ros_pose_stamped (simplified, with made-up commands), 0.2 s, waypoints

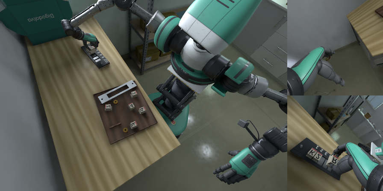R 388 -591 108, 1 0 -100, -100 1 -1, 26, tips 15 27 124, 24 67 125, 6 68 125, -10 42 56, -22 42 51. L 383 416 175, 0 -1 -100, -100 1 0, 96, tips 15 12 123, 21 -106 124, 4 -106 125, -13 -107 122, -28 -104 102. Base. Camera 697 163 786, -40 -30 -86, -72 69 9
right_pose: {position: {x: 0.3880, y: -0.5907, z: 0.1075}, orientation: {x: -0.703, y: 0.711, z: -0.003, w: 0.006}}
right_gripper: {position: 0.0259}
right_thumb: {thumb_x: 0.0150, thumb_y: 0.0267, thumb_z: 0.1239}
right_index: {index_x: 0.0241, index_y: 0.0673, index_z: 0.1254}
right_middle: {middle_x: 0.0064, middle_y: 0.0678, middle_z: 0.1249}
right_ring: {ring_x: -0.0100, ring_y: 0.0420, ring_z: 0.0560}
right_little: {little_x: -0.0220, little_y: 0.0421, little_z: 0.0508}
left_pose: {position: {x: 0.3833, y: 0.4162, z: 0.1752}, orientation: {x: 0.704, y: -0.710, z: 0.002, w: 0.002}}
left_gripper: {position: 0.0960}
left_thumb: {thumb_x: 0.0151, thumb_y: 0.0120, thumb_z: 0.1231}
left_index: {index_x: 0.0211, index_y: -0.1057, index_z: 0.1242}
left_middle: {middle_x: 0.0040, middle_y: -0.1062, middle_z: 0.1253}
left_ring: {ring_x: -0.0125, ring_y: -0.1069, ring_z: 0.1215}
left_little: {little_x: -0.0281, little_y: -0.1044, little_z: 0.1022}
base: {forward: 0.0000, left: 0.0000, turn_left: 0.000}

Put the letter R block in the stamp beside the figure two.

right_pose: {position: {x: 0.3846, y: -0.6084, z: 0.0952}, orientation: {x: -0.685, y: 0.729, z: -0.003, w: 0.006}}
right_gripper: {position: 0.0114}
right_thumb: {thumb_x: 0.0170, thumb_y: 0.0455, thumb_z: 0.1182}
right_index: {index_x: 0.0227, index_y: 0.0569, index_z: 0.1228}
right_middle: {middle_x: 0.0054, middle_y: 0.0583, middle_z: 0.1217}
right_ring: {ring_x: -0.0105, ring_y: 0.0415, ring_z: 0.0567}
right_little: {little_x: -0.0216, little_y: 0.0421, little_z: 0.0507}
left_pose: {position: {x: 0.3832, y: 0.4161, z: 0.1755}, orientation: {x: 0.704, y: -0.710, z: 0.002, w: 0.002}}
